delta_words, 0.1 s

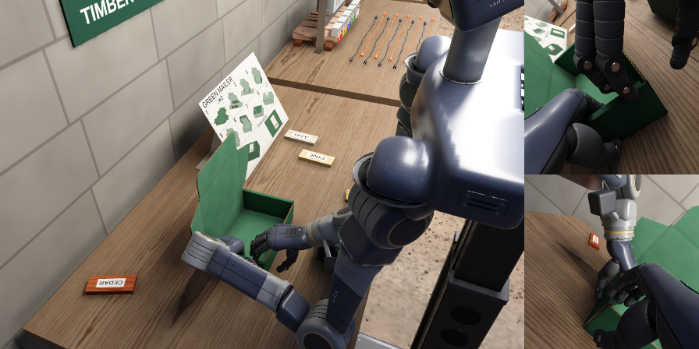R 10 842 688, -38 93 4, -91 -38 14, 48, tips 15 16 125, 21 78 125, 4 81 124, -12 78 121, -28 80 110. L -79 901 717, 1 100 5, -35 5 -94, 5, tips 13 -38 123, 21 -58 125, 4 -58 124, -13 -59 122, -28 -60 109. Base. Camera 1767, -1 63 78, 100 1 0

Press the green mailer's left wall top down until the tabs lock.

R down 24 away 7 cw 1 tipright 4 close 15t500500500i500500500m497490505r500500500l500499500 L left 1 tipaway 0 close 5t504480492i500512496m501508496r501504499l500502500 B500500500
